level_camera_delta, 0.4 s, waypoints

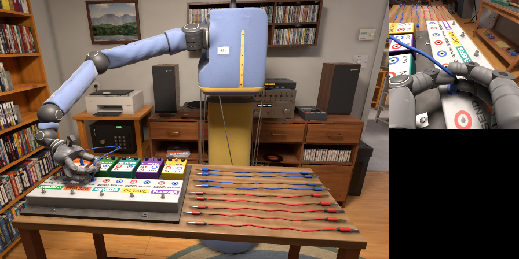R -390 448 794, 82 44 -37, -41 -2 -91, 0, tips 0 -10 155, 15 -1 155, -15 15 159. Base. Camera 537, 0 33 95, 100 1 0

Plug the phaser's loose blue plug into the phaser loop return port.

R490490505501500498525t500485504i500525505m500507501 B500500500
